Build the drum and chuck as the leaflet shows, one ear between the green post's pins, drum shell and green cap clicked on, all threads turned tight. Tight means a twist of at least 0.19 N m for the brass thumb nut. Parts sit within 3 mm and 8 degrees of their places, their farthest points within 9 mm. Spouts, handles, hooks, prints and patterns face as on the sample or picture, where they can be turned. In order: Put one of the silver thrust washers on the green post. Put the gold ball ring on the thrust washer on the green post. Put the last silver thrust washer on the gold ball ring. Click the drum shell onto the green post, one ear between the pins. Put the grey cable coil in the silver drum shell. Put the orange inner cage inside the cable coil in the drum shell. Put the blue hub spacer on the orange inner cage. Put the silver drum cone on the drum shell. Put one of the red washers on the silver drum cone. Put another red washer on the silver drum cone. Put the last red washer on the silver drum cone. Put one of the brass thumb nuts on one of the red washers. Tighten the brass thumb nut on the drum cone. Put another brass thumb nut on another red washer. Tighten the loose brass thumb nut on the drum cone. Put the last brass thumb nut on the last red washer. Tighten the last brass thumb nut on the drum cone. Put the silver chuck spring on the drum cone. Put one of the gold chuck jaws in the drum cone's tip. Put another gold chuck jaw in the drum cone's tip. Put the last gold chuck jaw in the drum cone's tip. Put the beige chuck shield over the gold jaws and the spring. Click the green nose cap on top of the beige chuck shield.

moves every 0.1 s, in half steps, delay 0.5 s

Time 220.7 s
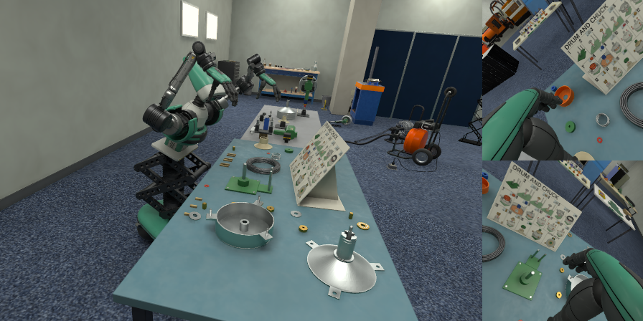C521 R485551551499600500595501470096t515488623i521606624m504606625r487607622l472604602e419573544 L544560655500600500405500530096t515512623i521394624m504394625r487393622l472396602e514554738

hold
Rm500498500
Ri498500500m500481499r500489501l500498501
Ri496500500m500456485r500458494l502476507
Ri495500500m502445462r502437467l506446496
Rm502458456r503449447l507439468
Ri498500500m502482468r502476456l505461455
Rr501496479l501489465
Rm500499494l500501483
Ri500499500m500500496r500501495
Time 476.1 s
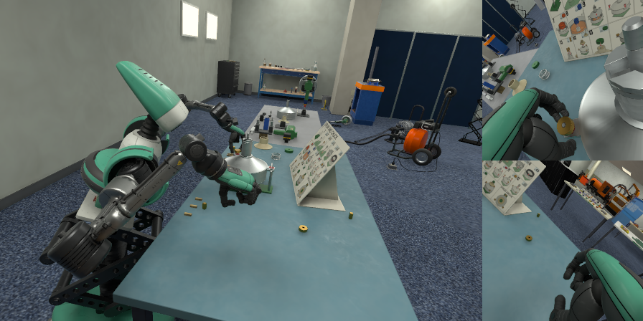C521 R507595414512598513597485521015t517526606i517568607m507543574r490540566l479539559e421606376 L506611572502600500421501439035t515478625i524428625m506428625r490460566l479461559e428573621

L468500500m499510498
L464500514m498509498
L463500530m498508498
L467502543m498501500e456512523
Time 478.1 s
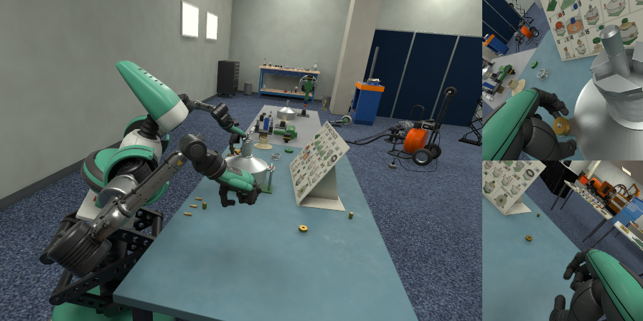C521 R507595414512598513597485521015t517526606i517568607m507543574r490540566l479539559e420606376 L507612568500600500421500439040t515478625i525424626m506422626r490460566l479461559e432572619

L464502529m498505498
L469502539
L479504542m499497501
L490504539i500496500m499496501
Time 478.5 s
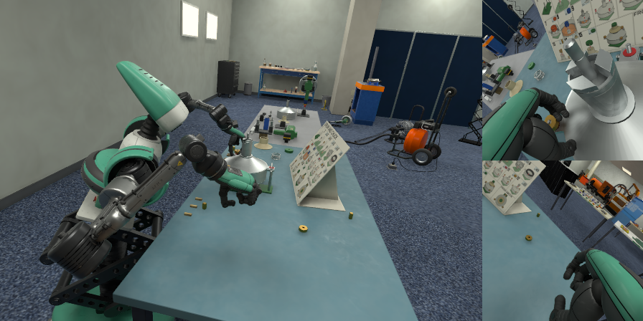C521 R507595414512598513597485521015t517526606i517568607m507543574r490540566l479539559e420606376 L505612562501600500420501440037t515478625i524428626m508426626r490460566l479461559e433570617

L503504536i500492501m500495502
L514504529i501491501
L524502514i501490501
L532502500i502491501
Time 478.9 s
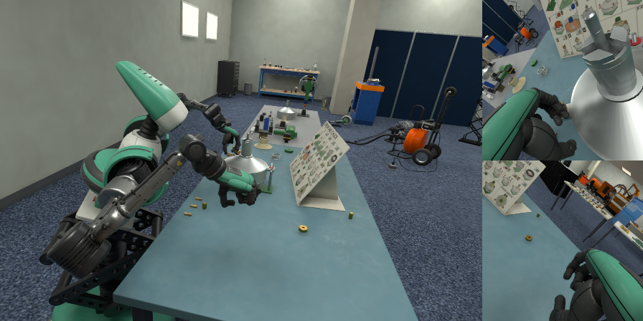C521 R507595414512598513597485521015t517526606i517568607m507543574r490540566l479539559e420606376 L498611567501600500420501440030t515478625i524432625m506434624r490460566l479461559e427573621

L533500486
L534500477e531480482
L531504490i501502500
L524506507i500503500
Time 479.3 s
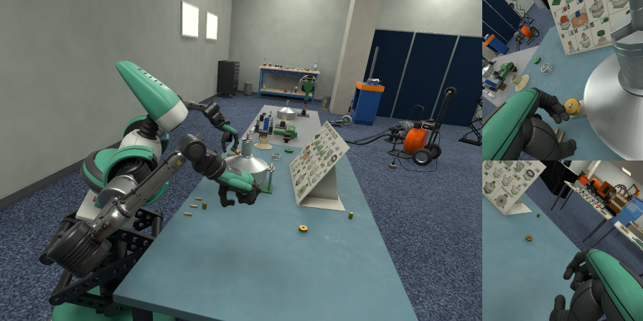C521 R507595414512598513597485521015t517526606i517568607m507543574r490540566l479539559e421606376 L498612574500600500420501440032t515478625i523432625m506429625r490460566l479461559e422576624

L512506511i499504500
Li499504500
hold
hold
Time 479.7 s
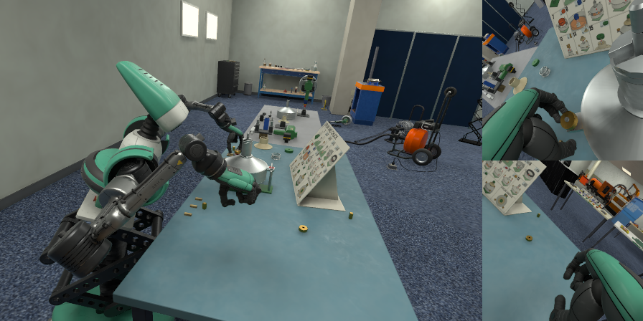C521 R507595414512598513597485521015t517526606i517568607m507543574r490540566l479539559e421606376 L504612572500600500420500439038t515478625i524422626m506428626r490460566l479461559e428574621

L500498500
L500498500500498500500t500497500i500504500m500504500
Lt500495500i500507500m500506500
Lm500506500
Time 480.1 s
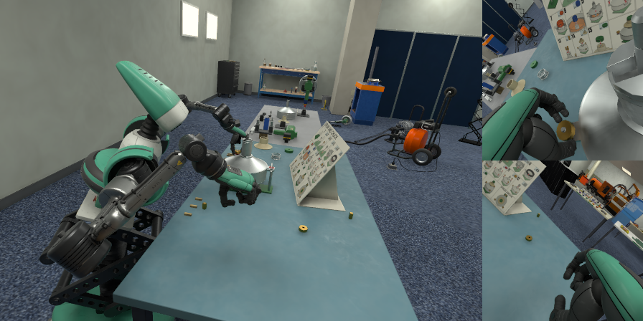C521 R507595414512598513597485521015t517526606i517568607m507543574r490540566l479539559e420606376 L508613573500600500420500439036t515478625i524426626m506428626r490460566l479461559e429574621

Lt499500500i500507500m500506500
Lt500501500i500507500m500506500
Li500507499m500506499
Lt500498499i500503499m500502499
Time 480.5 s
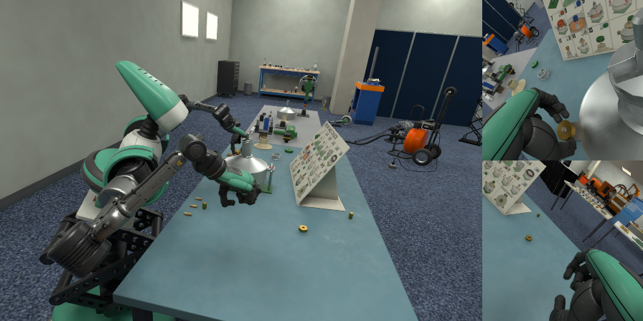C521 R507595414512598513597485521015t517526606i517568607m507543574r490540566l479539559e420606376 L508613573500600500421500439034t515478625i524428626m506429626r490460566l479461559e429574621

Lt501486497i499506498m500505498r500500499l500500499
Lt502475493i498511496m500509496r500500497l500500497
Lt503469490i497515495m499513494l501500497
Li497516494r500500497
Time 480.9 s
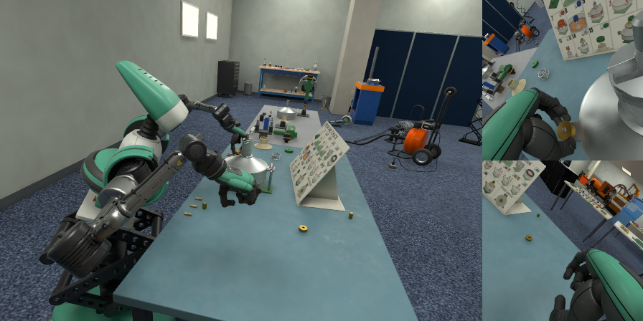C521 R507595414512598513597485521015t517526606i517568607m507543574r490540566l479539559e420606376 L508613573500600500421500439025t515477625i524437626m506437626r490460566l479461559e429574621

Li497517494m499514494r500500497l501499498
Lm500513494l501500498
Lr500500497l500500498
Lr500499497l500500498
hold
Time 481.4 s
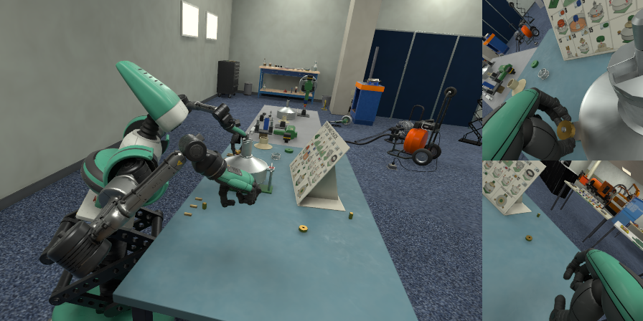C521 R507595414512598513597485521015t517526606i517568607m507543574r490540566l479539559e420606376 L508613573500600500421500439021t515474624i524438626m506438625r490460564l478461557e429574621

L500498500500508500500r500499498l500499498
L500498500500524500500
L499498502500538500500
L499498502500544500500r500499498l500499499
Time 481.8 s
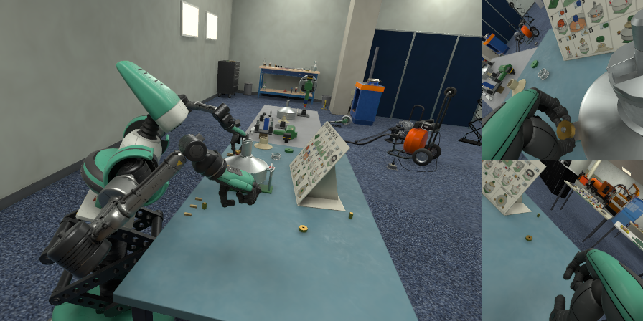C521 R507595414512598513597485521015t517526606i517568607m507543574r490540566l479539559e420606376 L508613573500600500421500439020t515474624i524438626m505439625r490460560l479460554e429574621

L500500500500546500500
L500500500498546499500
L499498502498544499500t500471490m500512495r499499499
L497498501500544500500e476512508
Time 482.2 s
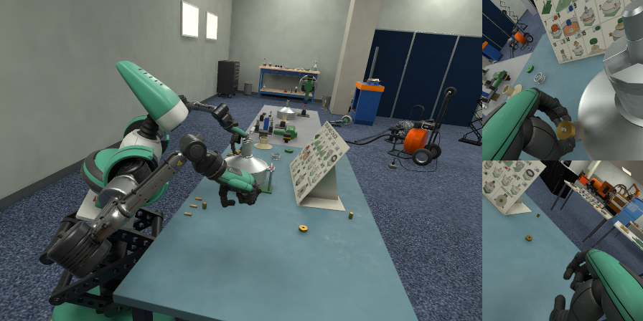C521 R507595414512598513597485521015t517526606i517568607m507543574r490540566l479539559e420606376 L508613573500600500416500445020t515474624i524438626m505439625r490459558l478460552e428575622

L500498500500544500500
L499500502498544499500
L499498502498546499500
L499498502500546500500
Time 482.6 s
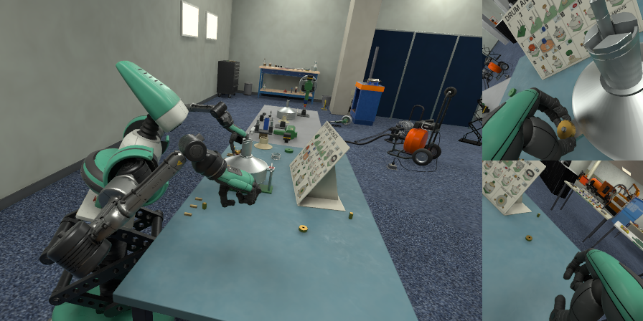C521 R507595414512598513597485521015t517526606i517568607m507543574r490540566l479539559e420606376 L508613573500600500402500480020t517474624i524438626m505440625r490458556l478459551e421580625

L499500502500538500500
L499498502500520500500t497472489
hold
hold
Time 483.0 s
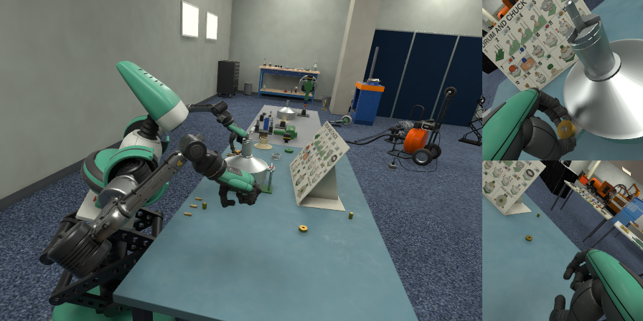C521 R507595414512598513597485521015t517526606i517568607m507543574r490540566l479539559e421606376 L508613573500600500400500508020t517474624i524438626m505440625r489457556l478459551e417583627

L499498502499518502500
L499498502499536502500
L499498502500544500500t495472490i497518493
L499498502500544500500e509498497
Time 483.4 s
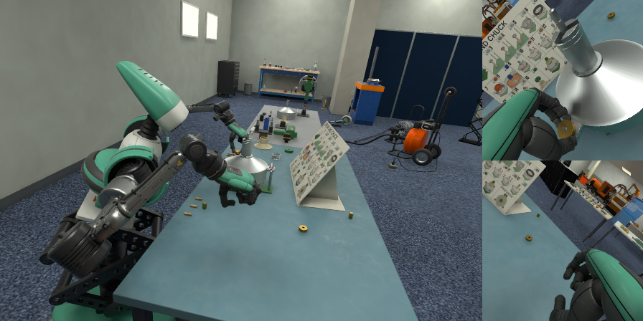C521 R507595414512598513597485521015t517526606i517568607m507543574r490540566l479539559e421606376 L508613573501600500406501533020t518474624i524437626m505440625r489457556l478459551e416585627

L499498502500544500500
L499498502500542500500
L499498502500528500500t493473490
hold
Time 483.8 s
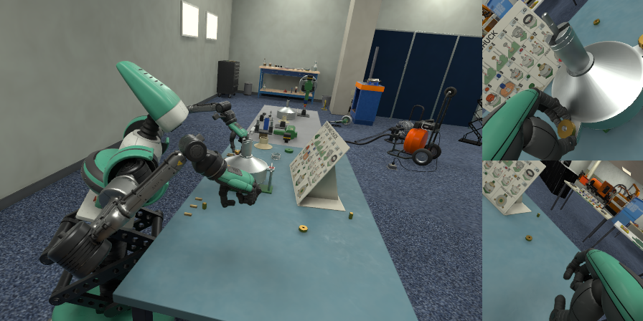C521 R507595414512598513597485521015t517526606i517568607m507543574r490540566l479539559e421606376 L508613573500600500411500545020t518473624i524437626m505440625r489457556l478459551e416586627

hold
L497498501501490503500t495480494i498514495m500509496
L499498502501482503500t497493499i499505499m500503499
L498498503500486500500t500501500i500499500m500499500
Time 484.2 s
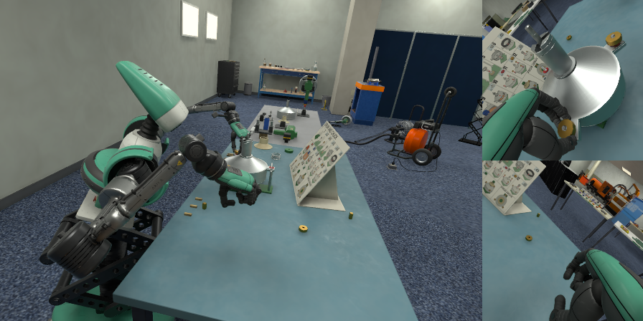C521 R507595414512598513597485521015t517526606i517568607m507543574r490540566l479539559e420606376 L508613573501600500431501572020t519473624i524437626m505440625r489457556l478459551e418586627

Lt500501500i500499500
Lt500502500i500499500m500499500
Li499499499m500499499
L498500499t499505500i499494499m500493499r500501501l500501501
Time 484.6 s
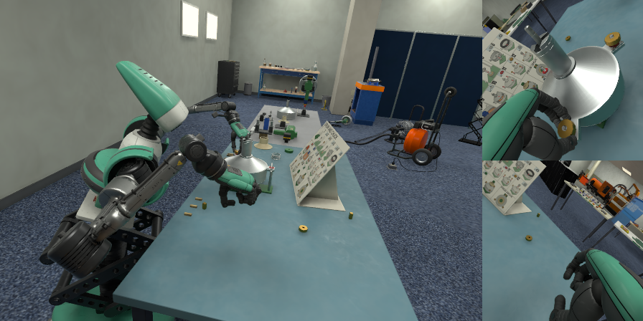C521 R507595414512598513597485521015t517526606i517568607m507543574r490540566l479539559e420606376 L508613573500600500428500570020t519473624i524437626m505440625r489457556l478459551e419586627

Lt498505500i499492499m501489499r500501502l500501504
Lt497503500i500494499r500500505l500501503
Lt497500500i500498500m501496500r500501504l501501505
Li500501500r500501507l501501504
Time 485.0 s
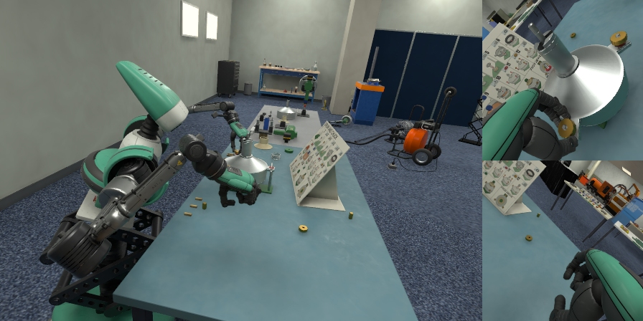C521 R507595414512598513597485521015t517526606i517568607m507543574r490540566l479539559e420606376 L508613573501600500426501567025t519475624i524433627m505437626r489457556l478459551e418586627

Ll501501504
Lt499500500m500501500r500501504
Lt499500500i500501500
Ll501500501
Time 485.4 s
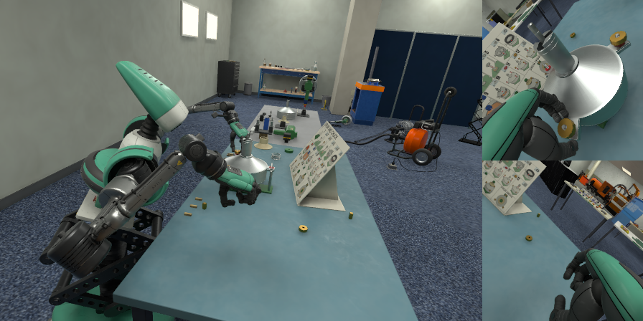C521 R507595414512598513597485521015t517526606i517568607m507543574r490540566l479539559e420606376 L508613573501600500425501567038t518480625i523426625m506428625r490458558l478460554e418586627

Lr500500501
hold
Rt501498504i500504506m499500504
Rt501488513i500515515m498505522
Rt500474518i502528517m498529544
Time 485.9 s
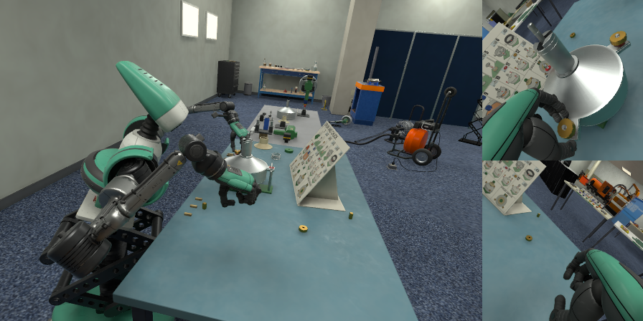C521 R507595414512598513597485521015t517526606i517568607m507543574r490540566l479539559e420606376 L508613573501600500426501567036t515479624i523428625m506428625r490460566l479461560e418586627

Rt500469513i503529510m501552544
Rt499474503i503519501m502553527
Rt498486498i504508499m501534507
Ri504503499m500518500
hold
Rm500505500
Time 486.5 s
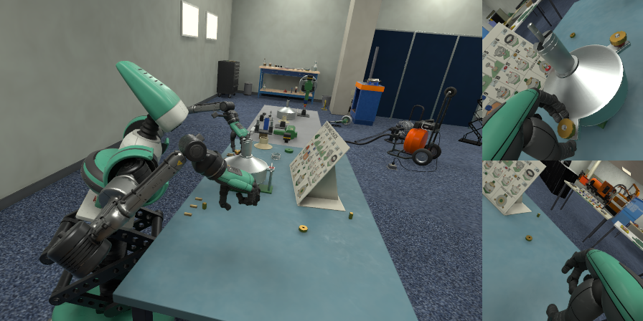C521 R507595414512598513597485521052t518508623i518592625m505556609r490540566l479539559e420606376 L508613573501600500426501567036t515479624i523428625m506428625r490460566l479461560e418586627

R505500503t500510501i500495500m500492500 L500494500
R515504513t500516501i500490500m500488500 L500482500
R533510527500498500500t499516501i500490500m500488500 L500470500
R556518542497494501500t499514500m500488500 L500460500
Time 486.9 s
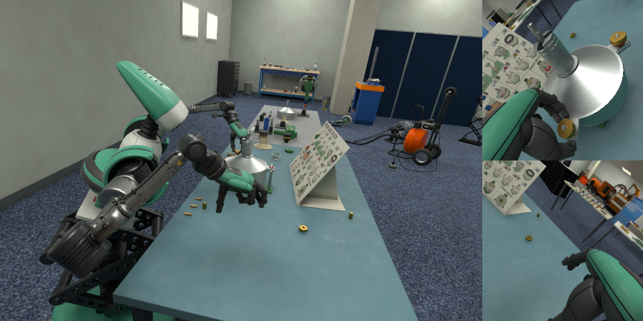C521 R507595414512598513597485521096t516489623i522604625m506602625r490540566l479539559e420606376 L508613573501600500426501567036t515479624i523428625m506428625r490460566l479461560e418586627

R573522553494490501500t500514500i500493499m500488500 L499460502500498500500
R579524562494488501500t500514500i500490500m500488500 L494466506500496500500e494486498
R582526565496486502500t500506500i500489500m500488500 L482474509498488499500
R584526566495486504500t500503500i500488500m500495500 L467478517498478496500
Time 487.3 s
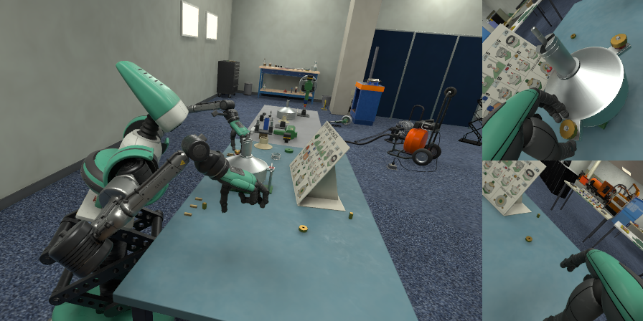C521 R509595416512598513597485521081t516500624i523595627m506597625r490540566l479539559e421605376 L508610573500600500426501567036t515479624i523428625m506428625r490460566l479461560e418586627

R584526566493486503500t500502500i500495500m500495500 L458482523496470495500
R584526568494486501500i500495500m500497500 L453486526494466494500
R584526566494486501500t500506499i500497499m500495499 L448488528493466496500
R584528566493486503500t500499500i500498500m500499500e586480541 L448488528493466496500
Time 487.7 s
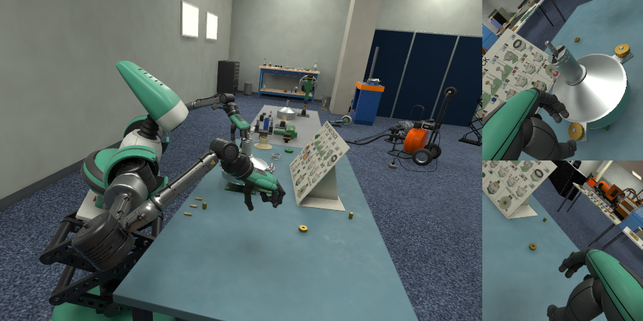C521 R522600426510599511595487528056t515514624i523587625m506584625r490540566l479539559e434599375 L507603573501600500425501566036t515479624i523428625m506428625r490460566l479461560e419583626

R582532565493486503500t501505499i500497499m500497499 L448488528493464496500
R580538561494486501500t500498500i501500500m500501500 L449490529493464496500
R573552556496488502500 L449490529493466496500
R561568548495488504500 L451490527491466496500
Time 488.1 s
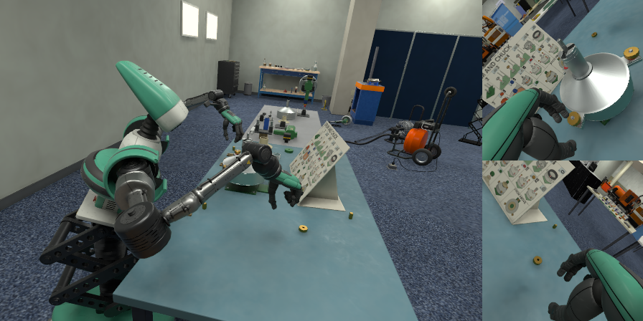C521 R540605439506600508592492538043t515518624i523577626m506576625r490540566l479539559e454594380 L499600578505600497413505549036t515479624i523428625m506428625r490460566l479461560e408586629

R544576535496490502500t500499501 L450490524492470497500
R524572518497494501500 L453492524494476498500
R508560506498496499500 L458492523496484499500
R500544500e496506495 L467494517
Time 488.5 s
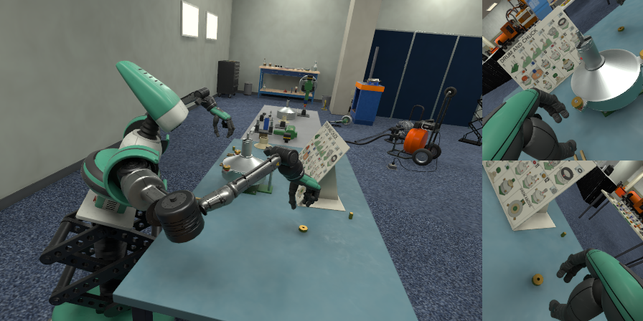C521 R558612453502600503588496548037t515522624i523573625m506573625r490540566l479539559e472590391 L488597584510599494404511524036t515479624i523428625m506428625r490460566l479461560e394593629

R498526499 L479496510
hold
R500502500
hold
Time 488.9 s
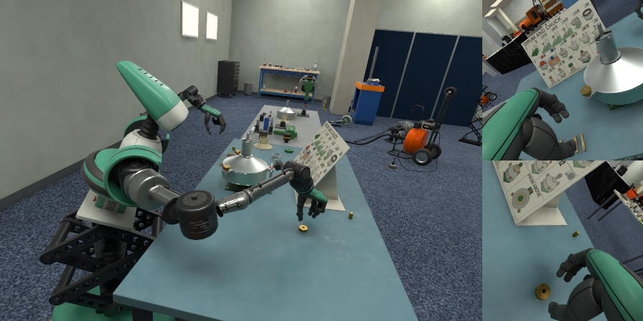C521 R568629460499600500584501554041t515519624i524574625m506575625r490540566l479539559e481593398 L477595590515598490401515499036t515479624i523428625m506428625r490460566l479461560e384600627

hold
R499506504
R501514510
R501524510
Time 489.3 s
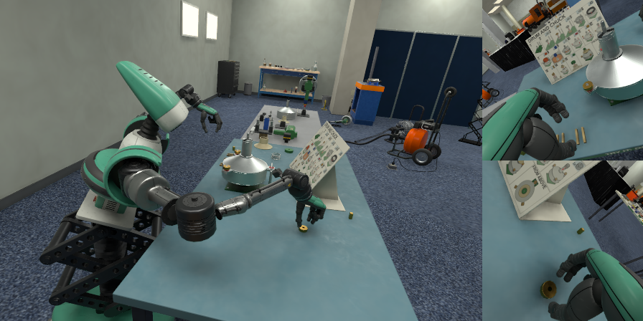C521 R568634460500600500584500555040t515519625i524574625m506575625r490540566l479539559e480594398 L473594592515598490401515498036t515479624i523428625m506428625r490460566l479461560e380603626

R502530508
R499528504
R499518502t500504500i500498501m500498501
R500508500t500506500i500496501m500496501
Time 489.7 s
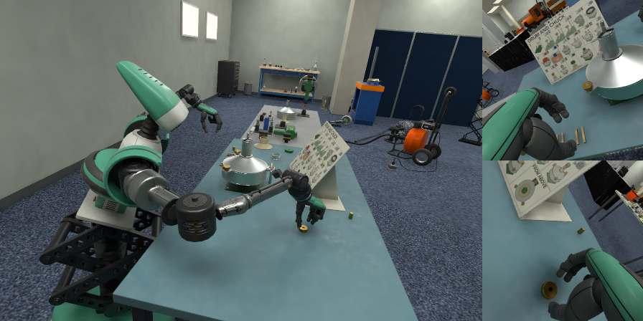C521 R568635460500600500584500555040t515519625i524574625m506575625r490540566l479539559e480595398 L473594592515598490401515498036t515479624i523428625m506428625r490460566l479461560e380603626

R500504500i499495500m500496500
Rt500505500i499493500m500494500
Rt500505500i500493500m500494500
Rt500505500i500494500
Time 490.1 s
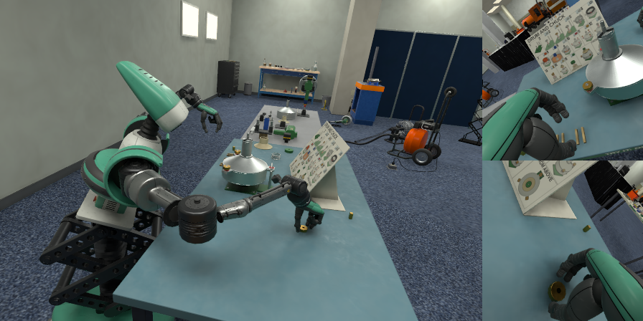C521 R568640462500600500584500555040t515519625i524574625m506575625r490540566l479539559e481596398 L473595592515598490401515498036t515479624i523428625m506428625r490460566l479461560e380603626

Rt500500499i500498500m500495500
Rt500500499i500499499m500494499
Rt500502499i500497499m500499499
Rt501509499i500495499m500499499
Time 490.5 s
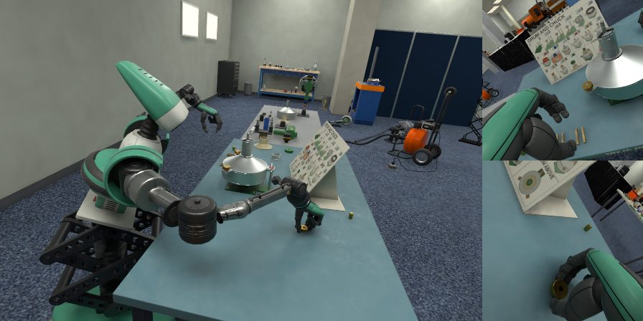C521 R568642462500600500584500555028t515526625i523568626m506569625r490540566l479539559e481597398 L473594592515598490401515498036t515479624i523428625m506428625r490460566l479461560e380603626

Rt501514498i499493499m500498499r500500497l500500497
R500496500t501513497m500496498l501500497
R499484502t501512497i498492498m500495498r500500497
R497468508r500500497l501501498
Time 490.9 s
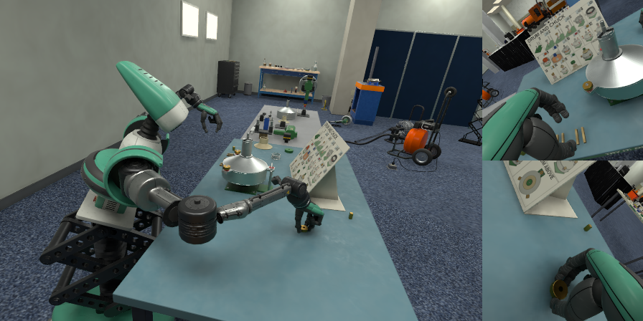C521 R568642462500600500584500555025t515525624i524565626m506564626r490540566l479539559e481597398 L473595592515598490401515498036t515479624i523428625m506428625r490460566l479461560e380603626

R490450529501494498500t501512497i499491497l500500498
R483440554500488500500r500500497l500500498
R477438574500478500500r500500497l500500498
R474444586500468500500t502513497l500501498e528476538
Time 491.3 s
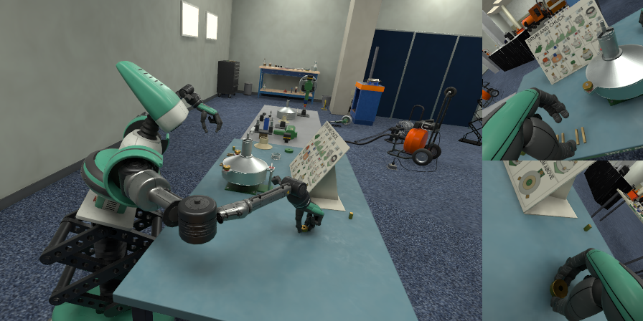C521 R568641462500600500584500555022t515528624i524565626m506565625r490540563l479539557e481597398 L473594592515598490401515498036t515479624i523428625m506428625r490460566l479461560e380603626

R472448592500464500500r500501498l500501498
R471450594500462500500m500495498r500501498l500501498
R470454595500462500500t502514496
R470454595500464500500i498491497r500501499l500501499
